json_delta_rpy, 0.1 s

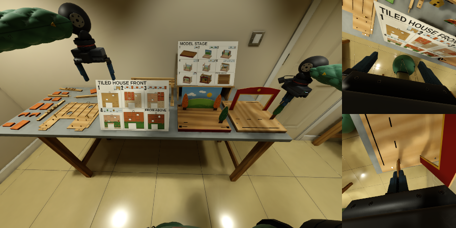R 625 -711 132, 0 0 -100, 99 -11 0, 3. L 687 275 299, 0 0 -100, 0 -100 0, 110. Base. Camera 144 -10 518, 75 -7 -65, -9 -100 0

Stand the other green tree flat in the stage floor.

{"right": {"position": {"x": -2.4, "y": 8.1, "z": 2.3}, "grip": 0.00}}
